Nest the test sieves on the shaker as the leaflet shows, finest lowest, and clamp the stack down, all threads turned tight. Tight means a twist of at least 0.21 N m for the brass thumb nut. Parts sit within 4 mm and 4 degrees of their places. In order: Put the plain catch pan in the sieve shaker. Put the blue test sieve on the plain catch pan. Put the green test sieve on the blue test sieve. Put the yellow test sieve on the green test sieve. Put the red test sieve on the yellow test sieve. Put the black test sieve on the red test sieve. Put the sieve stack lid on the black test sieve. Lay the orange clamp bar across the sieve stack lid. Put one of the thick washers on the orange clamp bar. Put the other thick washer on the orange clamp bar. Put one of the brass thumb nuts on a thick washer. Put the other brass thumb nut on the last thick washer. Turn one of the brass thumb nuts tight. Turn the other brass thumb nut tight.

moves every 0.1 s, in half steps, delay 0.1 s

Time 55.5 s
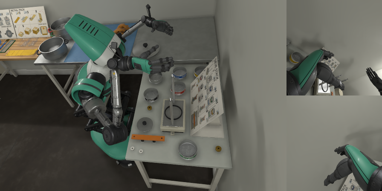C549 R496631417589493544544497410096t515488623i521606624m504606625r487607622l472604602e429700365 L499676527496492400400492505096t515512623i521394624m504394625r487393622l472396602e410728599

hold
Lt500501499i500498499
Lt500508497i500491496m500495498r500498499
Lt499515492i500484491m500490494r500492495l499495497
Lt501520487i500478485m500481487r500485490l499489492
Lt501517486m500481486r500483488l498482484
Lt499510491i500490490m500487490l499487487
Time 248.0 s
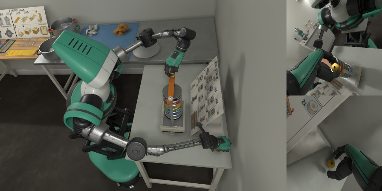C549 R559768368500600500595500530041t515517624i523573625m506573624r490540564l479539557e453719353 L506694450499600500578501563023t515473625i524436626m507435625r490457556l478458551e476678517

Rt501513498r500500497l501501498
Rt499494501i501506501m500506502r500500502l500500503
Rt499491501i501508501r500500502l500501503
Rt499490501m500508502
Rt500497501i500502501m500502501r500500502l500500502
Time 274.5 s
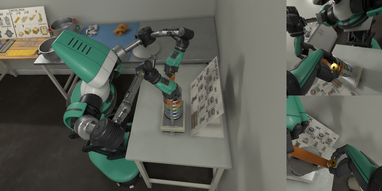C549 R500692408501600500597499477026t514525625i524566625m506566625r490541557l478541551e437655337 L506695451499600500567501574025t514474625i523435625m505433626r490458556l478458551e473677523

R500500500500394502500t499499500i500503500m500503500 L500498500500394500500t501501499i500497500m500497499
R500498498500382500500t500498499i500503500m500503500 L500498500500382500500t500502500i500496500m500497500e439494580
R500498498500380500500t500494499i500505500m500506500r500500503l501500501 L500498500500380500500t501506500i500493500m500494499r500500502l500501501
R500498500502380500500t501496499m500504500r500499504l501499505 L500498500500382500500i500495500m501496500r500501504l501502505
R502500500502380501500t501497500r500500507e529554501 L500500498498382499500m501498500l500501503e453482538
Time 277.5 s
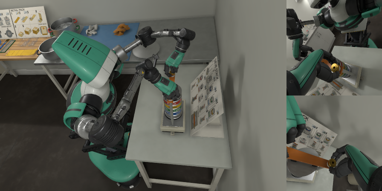C549 R500692408501600500592499461024t514526624i523566625m506565625r490542558l479541552e437651341 L506695451499600499578501562024t514474624i523435625m506435625r490458556l478458551e475676519

Rt504514496i499494498m500496498r500501499 L498498500500500500500t503483496i499505499
Rl500501499 Lm500507498
Rt504513497r500501498
R500498500m500497499
Rt504512497 Lt503484496
R500498502500488502500t502506499i500497500m500499500 L498500500502486500500t501492498i500502499m500503499
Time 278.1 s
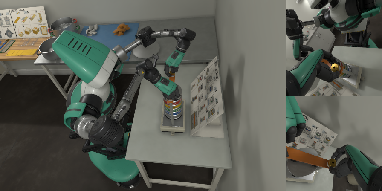C549 R500692408501600500592499462023t514527624i523566625m506564624r490543556l478542551e437651341 L506695451499600498579502562024t514474624i523435625m506435626r490457556l478458551e475676519

R500498502500470502500t499500500i500501500m500501500r500500501 L497500503504468499500t500501500i500499500m500499500
R500500502500440502500t500499500i500501500 L497500503504438499500
R500500502500408502500t500499500i500502500m500502500e481548439 L499500502502408500500t501501500i500498500m500498500e456498574
R499500502500388500500t500498500i500502500m500502500 L500498502500388500500t500502500i500497500m500498500
R498498500502382500500t500497500i500503500m500503500 L500498502500380500500t500504500i500496500m500497500
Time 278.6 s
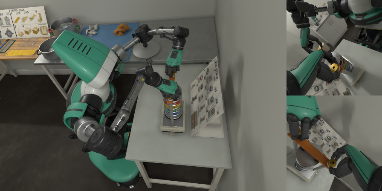C549 R500692408500600499598501518028t514524624i523568625m506567624r490543557l478542551e434660330 L506695451499600500532500595029t514476624i523433625m506431626r490457556l478458551e467676531

R500500500502382500500t500495500i500504500m500506500r500499502l500500502e500562467 L500498500500380500500t500505500i500493500m500494499r500502503l500500502e441492563
R502500500502382500500t500496500i500504500m500507500r500497504l501498505 L502500500500380500500t501503500i500495500r500502506l501502505
R502498500502382500500m500505501r500497504l500499503 L500498500500382498500m500497499r500501505l500501503
R500498500502382501500t501502500i501500500m500501501r500499506l500498505 L500498500500382498500t501498500m500501500r500501507l500502505e473474515
R500500500502382501500t501506500i500495500m500496501r500500505l500499504 L500498498500382498500t500494500i500504500m500505500l500501505
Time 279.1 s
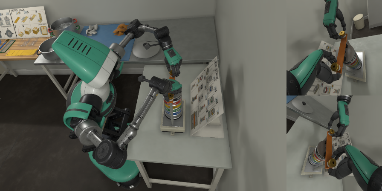C549 R500692408501600499536501593038t514520624i524573625m506574625r490540562l478540556e439674329 L506695451498600501436498577038t515480624i523427625m506426625r490459562l478460555e456673542

R500500502502380501500m500495500e563522567 L501500498500380498500t500494500e506450474
R500500502500384502500t500505500i500495500m500495500 L501500498500386498500t500495500i500504500m500505500
R500498502500392502500t500504500i500499500m500494500 L501498498501394498500t500496500i500504500m500505500
Rt500509498i499495499m500496499r500500499 Li500504500m500505500
R498500500499504502500t502522493i498489497m499491496r500500497l500500498 L500498500501502498500t500499500i500499500m500501500e496496501
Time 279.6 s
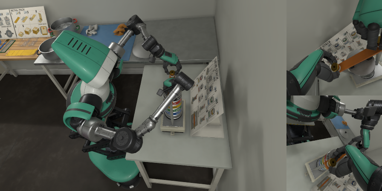C549 R500692409500600501451499587025t515527624i524568625m506566625r490540566l479539559e453677345 L506695450499600500400499501026t514474625i523433625m506433626r490460566l478461560e460662533

R496500499498564500500t503530488i498484495m499488494e466494444 L499500502500560500500t502485496i500505499m500506498r500500499l501500498e478528538
R496500499498598500500t503525490i499486495m500490495r500500497l501500497 L497500503500596500500t503473490i499510496m499510495r500500497
R496498501500612500500t504525491i499485496m500489496r500500497 L499498502500612498500t503472489i499513496m499512494l501500497
R496498501500618500500t505524492l501501498e437474435 L499498502500618498500t502474491i498513496m500513495r500500497
R496498501500618500500t505523492i498487497m499491497r500500497l500500498 L500496502500618498500t502476492r500500497l500500498
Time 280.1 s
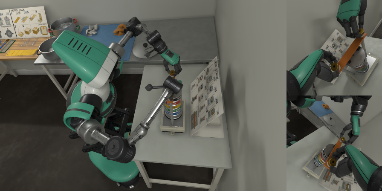C549 R500692408500600499526501597021t513529624i525566625m506564624r491540561l479540556e441675330 L506695451499600501428499570022t515470624i524433625m506434625r490460563l479461557e456672542

R496500501500620500500t506520493i498490497m500493497l500500498e447450467 L498496500498618499500t502475491i498514496r500500497l500500498e518520490
R496500501502620500500t505516496i498492498m500495499r500500497l500500498 L498498500498618499500t502477492i499513497m500512496r500500497l500500498
R496500501500620500500t505513497i498493498m500497499l500501498 L496498501500618498500t502479493i499511497m499511496r500500497l501499498
R496500501500618500500t505511498i498494499m500498500r499501498l500501498e493434532 L496498501500618498500t502482494i499510497m499510496l500499498
R499500502498618500500t504509498i499495499 L496498501500618500500t502484495i498508498m500508497r500499498l500499498e561500426
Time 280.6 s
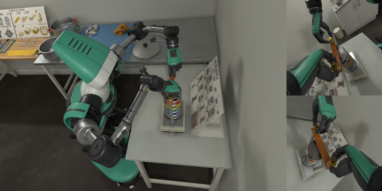C549 R500692408499600501596501529022t514528624i524566625m506564624r490540558l479541552e433662329 L506695451500600500521500598022t514471624i524433625m505434625r491460559l479460554e465676534

R499500502498610499500t504508498m500499500l500501499 L494498501500610500500t502486496l500500498
R498500500498596499500t503508498i499496499r500501499 L494498501500596500500t502487497i499506499m501507498
R498500500498556499500t502504500i499498500r500501500 Lt501493498i500503499m500503499
R500500502498504499500t500501500i500501500m500501500r500500501l500499500 L497498503502502500500t501499500i501499500m499500500r500501501l500500501
R500500502498450500500t500499500i500501500r500499501e488522466 L495498503504448499500t501500500i500498500m499498500e473494541
